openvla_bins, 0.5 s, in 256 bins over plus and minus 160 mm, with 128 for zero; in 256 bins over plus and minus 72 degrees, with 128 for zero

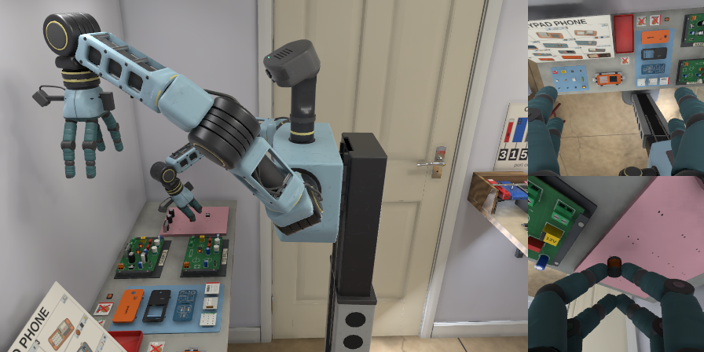R -256 138 1497, 36 67 65, -65 -32 69, 10, tips 19 -14 130, 19 12 131, -19 6 130, -19 -6 130. L -317 -36 770, 1 91 41, 5 -41 91, 112, tips 19 66 131, 19 -66 131, -19 -66 131, -19 66 131. Base. Camera 813, 0 -91 -41

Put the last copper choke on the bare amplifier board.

152 167 85 128 128 128 0 128 128 128 128 128 128 128 128 128 128 128 128 128 128 128 128 128 128 255 128 128 128 128 128 128 128 128 128 128 128 128 128 128 128
